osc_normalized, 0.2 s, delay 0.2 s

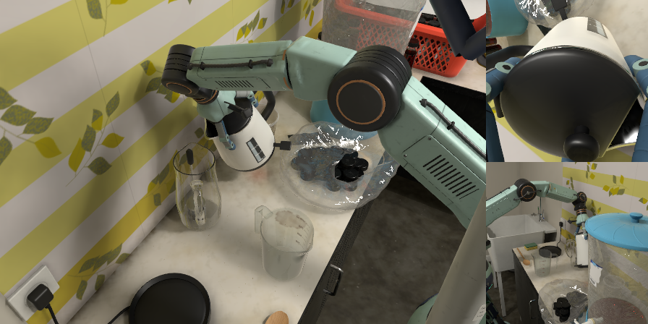R 541 357 267, 36 -45 -82, -7 86 -50, 117, tips 0 -61 148, 61 38 146, -55 37 147. Camera -222 526 891, 69 -17 -70, -25 -97 0

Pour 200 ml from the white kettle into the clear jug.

[-0.009, 0.028, 0.035, -0.120, -0.128, 0.000, -0.43, 0.000, 0.000, 0.000, 0.000, 0.000, 0.000, 0.000, 0.000, 0.000]
